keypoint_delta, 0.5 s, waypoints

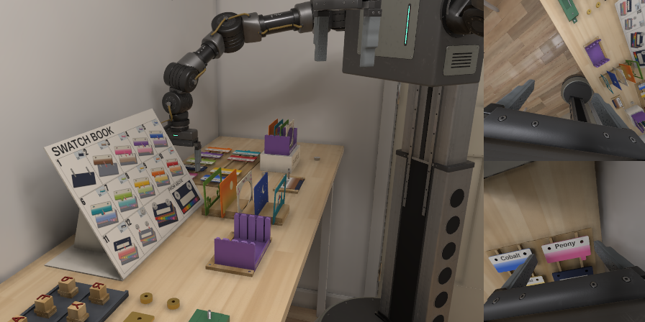R -198 444 1360, 0 100 0, -94 0 33, 110. L 165 54 746, 0 100 0, -44 0 90, 110. Base. Camera 494, 0 30 95, 100 0 0

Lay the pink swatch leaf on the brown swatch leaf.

R497525501499500499499500500 L501500500 B500500500
